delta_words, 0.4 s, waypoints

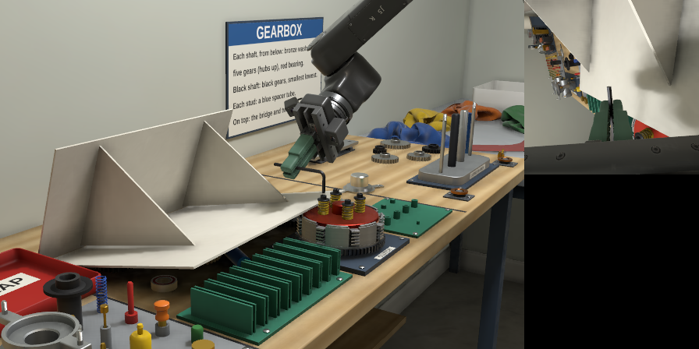R 49 275 1079, -51 55 -66, 32 83 46, 4. Base. Camera 394, 0 26 97, 100 -1 0

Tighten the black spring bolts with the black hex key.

R right 3 down 8 away 5 cw 5 close 4 B500500500
